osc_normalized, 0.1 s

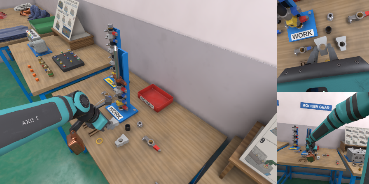R 545 349 68, 50 5 -87, 10 -99 0, 31. Base. Camera 406 -83 633, 43 63 -65, 82 -57 0

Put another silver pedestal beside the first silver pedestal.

[0.002, -0.004, -0.076, 0.000, 0.000, 0.000, 1.00, 0.000, 0.000, 0.000]
